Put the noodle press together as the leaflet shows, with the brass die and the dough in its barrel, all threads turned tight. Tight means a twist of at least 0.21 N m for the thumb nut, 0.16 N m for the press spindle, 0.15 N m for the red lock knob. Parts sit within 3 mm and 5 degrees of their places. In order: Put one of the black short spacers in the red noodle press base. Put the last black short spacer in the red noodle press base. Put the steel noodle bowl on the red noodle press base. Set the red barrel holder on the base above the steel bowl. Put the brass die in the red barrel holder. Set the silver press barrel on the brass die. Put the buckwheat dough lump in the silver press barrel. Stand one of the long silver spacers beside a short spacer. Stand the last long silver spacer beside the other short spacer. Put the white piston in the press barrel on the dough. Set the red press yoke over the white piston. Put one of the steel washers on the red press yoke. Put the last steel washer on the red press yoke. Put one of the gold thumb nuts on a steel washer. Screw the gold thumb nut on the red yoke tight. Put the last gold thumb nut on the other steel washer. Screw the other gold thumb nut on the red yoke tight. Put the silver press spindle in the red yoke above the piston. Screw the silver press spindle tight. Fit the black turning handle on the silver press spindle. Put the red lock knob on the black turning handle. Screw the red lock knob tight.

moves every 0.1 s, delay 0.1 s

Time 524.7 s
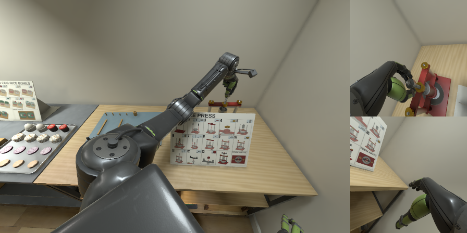C543 R588644253545582535564443551096t515488623i521606624m504606625r487607622l472604602e590606161 L577588395499600500450500414028t516474624i524431625m506430626r490459558l478460553e509577338 E551543

L501498499500446501500i500503501
L500498499501460501500i500504500
L499498498501499501500t501496499i500501499m500502499l500500501e500497501
L498499498500535500500t502490497i499503499m500506497r500499498l500500498
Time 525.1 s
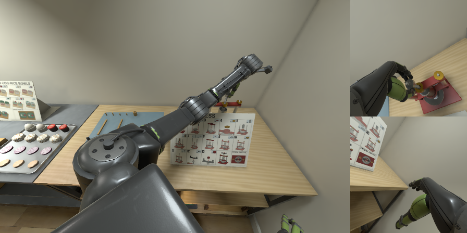C543 R587644253545582535564443551096t515488623i521606624m504606625r487607622l472604602e590606161 L577588395499600500510500401024t515472624i524434625m506432626r490460566l479461560e517571334 E551543

L497499499500552500500t502484495i499506498m500509496r500500497l501500497
L497498499500555500500i499507498m500509496r500500497
L499498499500555500500t499485496i499508498m500509497r500500497l501499497
L499498500500555500500t499490498i499505499m500507498r500500498l500500499
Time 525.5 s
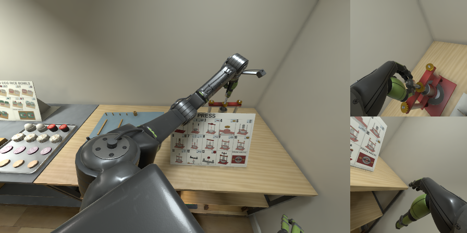C543 R588644253545582535564443551096t515488623i521606624m504606625r487607622l472604602e590606160 L577588394498600501439500421021t518470624i524434625m506433625r490460563l479461557e505577340 E551543

L499498500499553499500t500497500i500501500m500502500r500500501l500500501
L499498500499546499500t500501500i500498500m500498500
L500498499500512499500t500502500i500497500m500497500
L500498498500474499500
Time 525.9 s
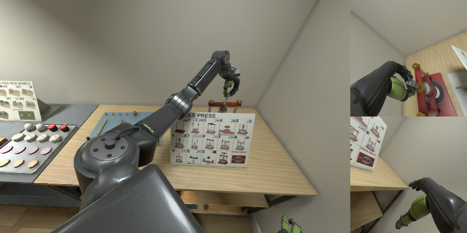C543 R588644253545582535564443551096t515488623i521606624m504606625r487607622l472604602e590606161 L577588395499600501403500477025t518473625i524433625m506432626r490460563l479461557e504571342 E551543

L500499498500453500500t499500499m500498500
L500499498500447500500
L501499498500445500500t499501500r500500501l500500501
L501499499500444500500t498500501i500501501m500503500r500500503l500500503
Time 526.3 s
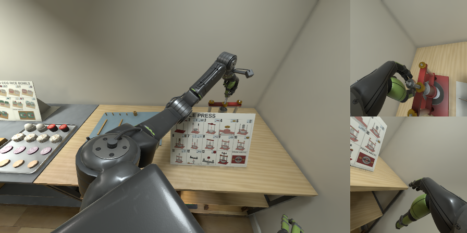C543 R588644253545582535564443551096t515488623i521606624m504606625r487607622l472604602e590606161 L577588395499600500448500415028t517473624i524431625m506430626r490460564l479461557e507577339 E551543

L501498499500445501500t498497501i500504501m500506500
L500498499500447501500t498499500i500502500m500503500l500500501
L499498498501475501500t500494499i499503499m500503499r500500499
L498498498501517501500t502488496i499505498m500506497r500500497l500500497
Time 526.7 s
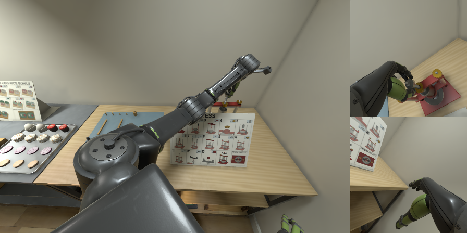C543 R587644253545582535564443551096t515488623i521606624m504606625r487607622l472604602e589606161 L577588395500600500510500401024t515472624i524434626m506432626r490460566l479461560e518570334 E551543

L497499499500544501500t502484495i499508498m500509496
L497499499500553500500t500491497i500505498m500506497r500500497l501500497e468516516
L497498500500555500500t499490497m500507497r500500497l501499498
L498498500499556500500t499488496i499506498l501499498
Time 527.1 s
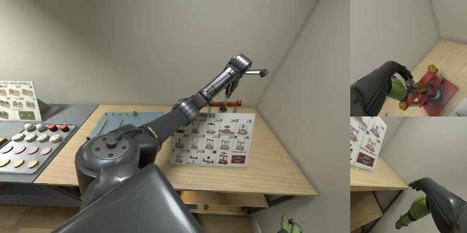C543 R588644253545582535564443551096t515488623i521606624m504606625r487607622l472604602e590606160 L577589394499600501450500413022t517470624i524435625m506433625r491460562l479461556e506577340 E551543

L499498500499555499500t499494499i499503500m500504499r500500499
L499498500500552499500t500499500i500500501m500500501r500500502l500501501
L499497500500535498500t500502500i500497500m500497500r500500502
L500498500500497499500t500502500
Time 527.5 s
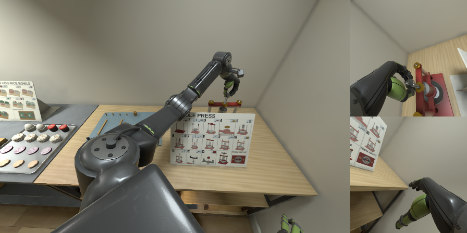C543 R588644253545582535564443551096t515488623i521606624m504606625r487607622l472604602e590606161 L577589395499600501404499473024t517472624i524434626m506432626r491460562l479461556e504571343 E551543

L500499499500464500500
L500499498500449500500i500499500
L500498498500446500500
L501498498500445500500t499501500i500499500r500500501l500500501
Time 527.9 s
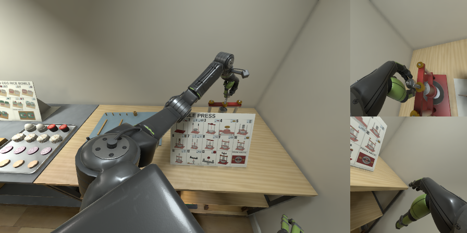C543 R588644253545582535564443551096t515488623i521606624m504606625r487607622l472604602e590606160 L577589395499600501430500428028t517474624i524432625m506430625r491460563l479461556e505577340 E551543

L501498498500445500500t498497500i500503500m500505500r499500503l500500503
L501498499500446501500l500500503
L500498499500454501500i500503500m500505500
L499498498501490501500t501497499i499500500m500501499
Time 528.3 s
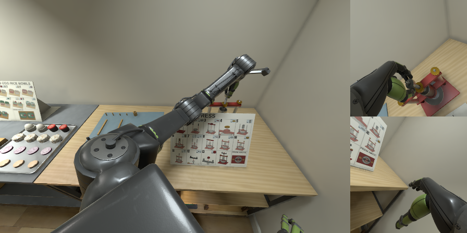C543 R588644253545582535564443551096t515488623i521606624m504606625r487607622l472604602e590606161 L577589395500600500503500400024t515473624i524434625m507433626r490460566l479461559e518570334 E551543

L498499498501530501500t502491498i499502500m499505498r500499498l500500498
L497499499500550500500t501486496i499506498m499508496r500500497
L497499499499555500500m500507497r500500497l501500497
L498499500500556500500t498487496i499507498m500508497r500500497e474503514
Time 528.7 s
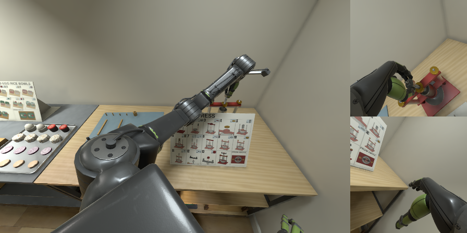C543 R588644253545582535564443551096t515488623i521606624m504606625r487607622l472604602e590606161 L577589394499600501461500408021t517470624i523434625m506433625r490460564l478461558e508577339 E551543

L498498500500554499500r500500497l501499498
L499498500500542499500i499506499r500500497l501499498
L499498501500527499500r500500497l500500498
L499498501500518499500m500507498l500500498
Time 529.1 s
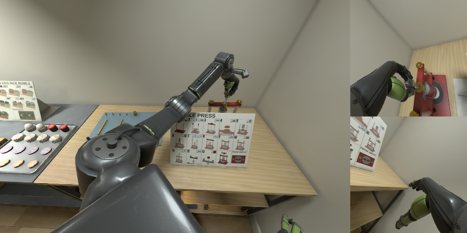C543 R588644253545582535564443551096t515488623i521606624m504606625r487607622l472604602e590606161 L577589394499600501410500457021t517470624i523435625m506433625r490460560l479460554e503574342 E551543

L499498500500514499500t498486496r500499497l500500498
L500498500500509500500
Lt497486496l500499498
hold
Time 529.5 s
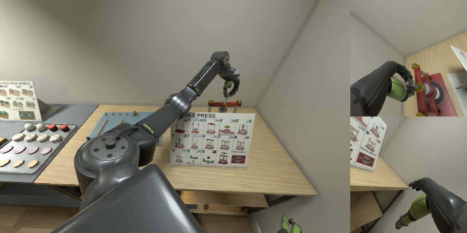C543 R588644253545582535564443551096t515488623i521606624m504606625r487607622l472604602e590606161 L577589394500600501404500470021t517471624i523435625m506433625r490459557l479460552e504572343 E551543

Lm500506498r500499499l500499499
L499499499
hold
Li500505498r499498499l500499500
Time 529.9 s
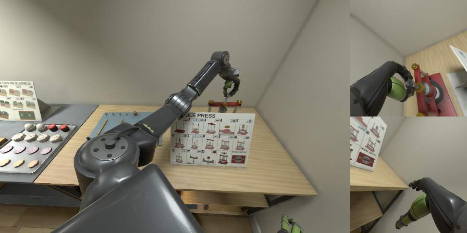C543 R588644253545582535564443551096t515488623i521606624m504606625r487607622l472604602e590606161 L577589394500600502404500470021t515470624i523435625m506433625r490458556l478459551e503572343 E551543

hold
L499499499
hold
hold
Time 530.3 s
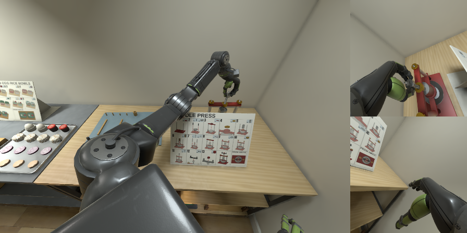C543 R588644253545582535564443551096t515488623i521606624m504606625r487607622l472604602e590606161 L576589394500600501405500470021t515470624i524436624m506433625r489457556l478458551e503573343 E551543

hold
hold
L500498500500480500500t499493498i499502499m500504499
L500498501500459500500t500501500i500501500m500501500
L500498501500451500500t500502500i500498500m500498500
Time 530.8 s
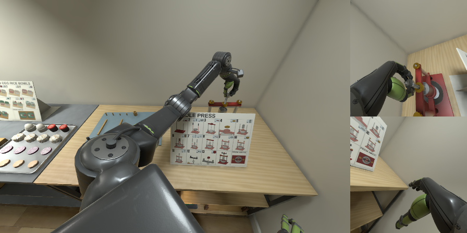C543 R588644253545582535564443551096t515488623i521606624m504606625r487607622l472604602e590606161 L577589394499600501417500444023t514471624i524435624m506432626r489457556l478458551e503576342 E551543

L499499501500450500500t500502500i500497500m500497500
L499499500500450500500
L500499499500450500500i500498501m500505500r501503511l501503509
L501499499500451501500t501494499i499501500m500505498r501503510l501503508
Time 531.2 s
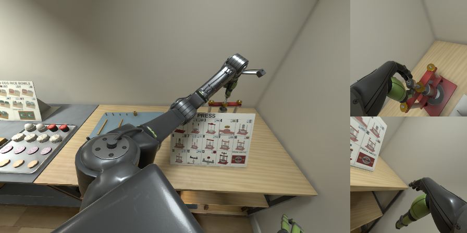C543 R588644253545582535564443551096t515488623i521606624m504606625r487607622l472604602e590606161 L577589395500600499488499401027t514474624i524432625m506433626r490459562l478460556e511575337 E551543

L501498499501457501500t502488497i499505499m500506497r500501504l501501504
L500498498501492501500t503483495i499507498m500506497r500500497l501499498
L499498499500530500500t503484496r500500497
L498498500500549500500i499506499m500507498r500500497l500500498
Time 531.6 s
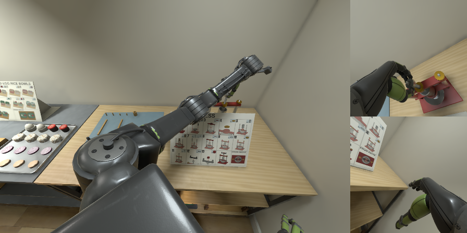C543 R588644253545582535564443551096t515488623i521606624m504606625r487607622l472604602e590606161 L576589395499600500484500401022t515471623i523434624m506434624r490460562l479460556e514573336 E551543

L498498500500555499500r500500497l500500498
L499498500500557499500t501486496l500500498
L499499499500557499500t500488497i500505499m500505499r500500498
L499498499500554499500t500495499i500502500m500502500r500499500
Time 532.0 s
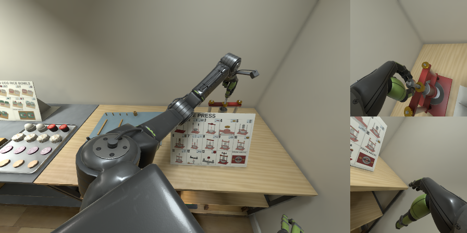C543 R588644253545582535564443551096t515488623i521606624m504606625r487607622l472604602e590606161 L577589395499600501422499437022t516471624i523434625m506434625r490460559l479460554e504577341 E551543

L500498500500552499500t500501500i500499500m500499500r500500501l500500501
L500498499500525499500t500502500i500498500m500498500
L500498498500484499500l500500501
L499499498500457500500
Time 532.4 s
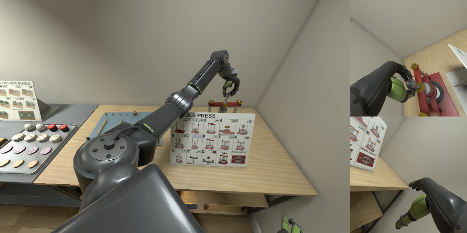C543 R588644253545582535564443551096t515488623i521606624m504606625r487607622l472604602e590606160 L576589395499600501410499455027t516474624i523432625m506432625r490460560l478460555e504573342 E551543

L500499498500448500500i500501500
L501498498500446500500
L501498499501445500500t500501500i499500500r500500502l500500501
L501498499501445500500t499500500i500501500r500500506l501501505
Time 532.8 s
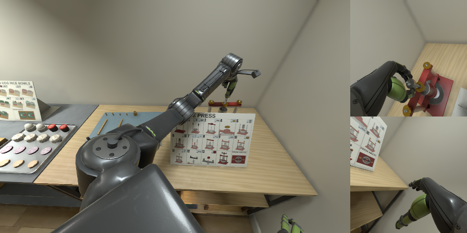C543 R588644253545582535564443551096t515488623i521606624m504606625r487607622l472604602e590606161 L577589395499600500461500408027t516474624i523432625m506432625r490460560l478460555e509577338 E551543

L500498499500446501500t500493499i500503499m500503499r500500504l501501503
L500498499501462501500t501486497i500506499m500506498r499499499l500500499
L499498498501503501500t502484496i499507499m500507498r500500497l500500497e496499503
L498498499500538500500t503485496i499507499m500508498r500500497e472518515
